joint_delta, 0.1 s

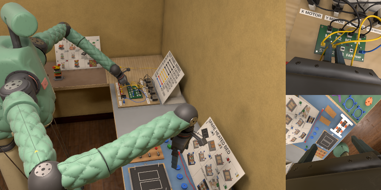R joints 98 75 -90 97 -87 97 -117, 729 -595 434, 0 0 -100, -65 -76 0, 110. L joints 64 78 -100 107 36 -33 60, 694 548 48, 58 -1 -82, -2 -100 0, 11. Torso joints 814. Base. Camera 423 -1307 1246, 17 81 -56, 98 -19 2

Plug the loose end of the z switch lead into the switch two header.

R500499500498500500500500 L496496500496499499502489 B500500500
